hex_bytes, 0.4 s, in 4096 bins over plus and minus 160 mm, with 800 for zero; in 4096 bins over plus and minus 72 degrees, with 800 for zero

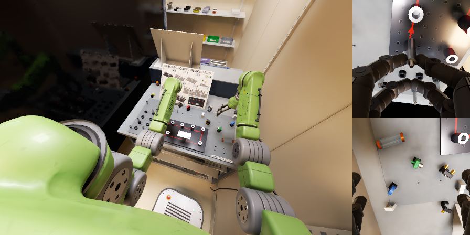R 324 560 435, 0 100 0, -92 0 39, 126, tips 18 -74 147, 18 74 147, -18 74 147, -18 -74 147. L -79 628 512, -25 97 4, -14 1 -99, 7, tips 18 12 146, 18 -12 146, -18 -6 143, -18 6 143. Base. Camera 763, 0 80 61, 100 0 0

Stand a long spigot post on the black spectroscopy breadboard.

8017FB8008008008000008008008008008008008008008008008008009CA82A86A8397F18C8FFF800800800800800800800800800800800800800800800
